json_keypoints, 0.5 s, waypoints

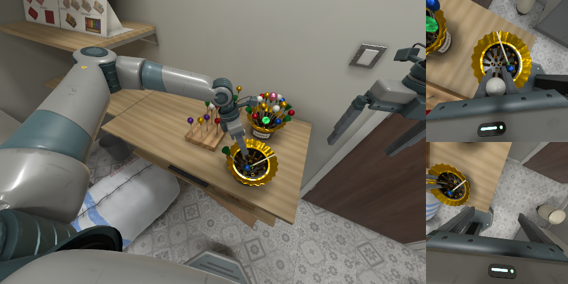R 504 -281 326, 0 0 -100, 0 -100 0, 128. L 552 14 150, -1 -40 -92, -92 -36 16, 29. Base. Camera 132 21 644, 64 19 -75, 28 -96 0
{"right": {"points": [503.9, -281.4, 446.3, 503.7, -207.4, 326.3, 503.7, -355.4, 326.4]}, "left": {"points": [553.3, 62.2, 259.7, 530.0, 5.5, 153.7, 574.7, 22.7, 145.7]}, "base": [0.0, 0.0, 0.000]}

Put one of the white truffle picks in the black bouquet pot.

{"right": {"points": [503.9, -281.4, 446.3, 503.7, -207.5, 326.2, 503.7, -355.5, 326.4]}, "left": {"points": [550.6, 54.6, 228.0, 527.7, -1.9, 121.9, 571.4, 15.0, 114.2]}}
